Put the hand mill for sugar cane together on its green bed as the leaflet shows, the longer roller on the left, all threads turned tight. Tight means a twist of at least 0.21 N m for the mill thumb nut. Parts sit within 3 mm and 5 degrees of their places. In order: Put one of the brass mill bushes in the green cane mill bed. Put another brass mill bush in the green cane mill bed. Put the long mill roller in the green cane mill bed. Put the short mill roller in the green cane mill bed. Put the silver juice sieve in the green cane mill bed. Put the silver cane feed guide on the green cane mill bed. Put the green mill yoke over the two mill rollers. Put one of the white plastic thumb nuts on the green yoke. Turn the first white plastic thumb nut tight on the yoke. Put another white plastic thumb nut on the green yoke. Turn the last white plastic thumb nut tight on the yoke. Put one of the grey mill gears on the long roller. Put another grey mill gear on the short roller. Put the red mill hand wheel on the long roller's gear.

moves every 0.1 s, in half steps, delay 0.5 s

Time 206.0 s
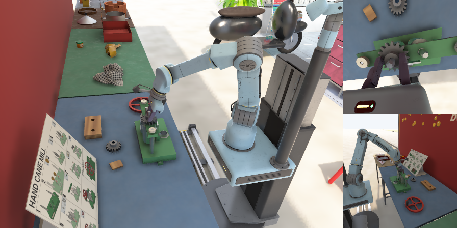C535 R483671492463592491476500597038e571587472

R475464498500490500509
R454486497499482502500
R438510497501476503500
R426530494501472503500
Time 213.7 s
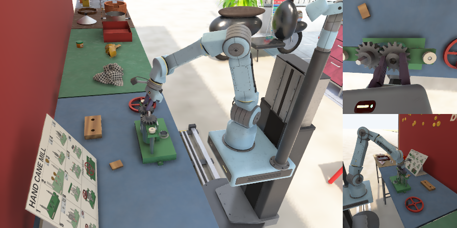C535 R479669507462591482458501591027e565582491

hold
hold
R500504500498500499510
hold
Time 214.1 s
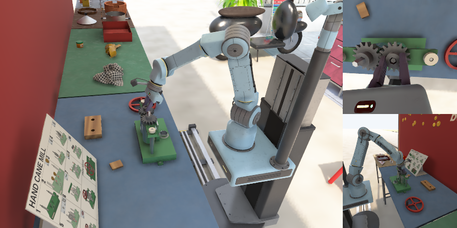C535 R479671507462591482458500591027e563583490

hold
hold
hold
R498500503
hold
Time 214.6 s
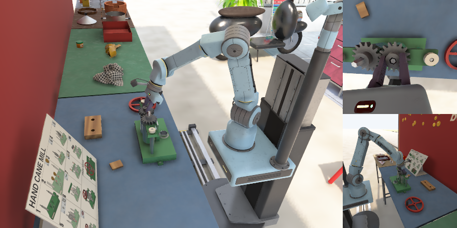C535 R478672507462591482458501591036e563583490

hold
hold
R500492500
R499482502
R501470503500498500500
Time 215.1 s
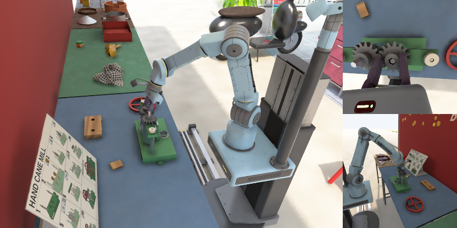C535 R478672507462591481458501591038e563583491

R500462507500494500500e514492504
R497462520502480497500e499496513
R495472535504464493509
R491492551508450491500
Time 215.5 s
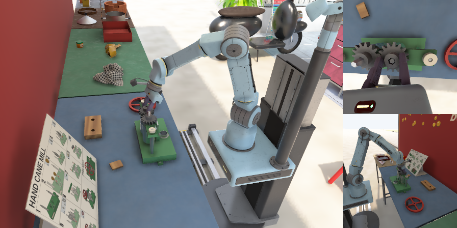C535 R478669508462591481458501591038e564583491

R491508560510440492500
R489520566511434490500
R490528576514426490500
R488538582517418492500
